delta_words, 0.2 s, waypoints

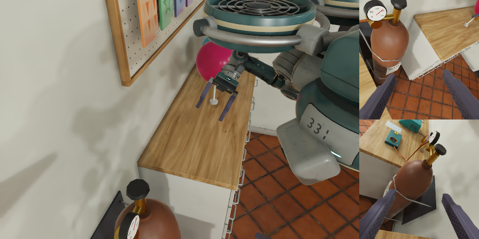R 97 518 675, -48 53 -69, -86 -43 27, 80. L 111 470 177, -19 71 68, 65 -43 62, 80. Camera 1851, -1 63 77, 100 2 0

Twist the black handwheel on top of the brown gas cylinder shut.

R down 5 tipaway 0 L down 5
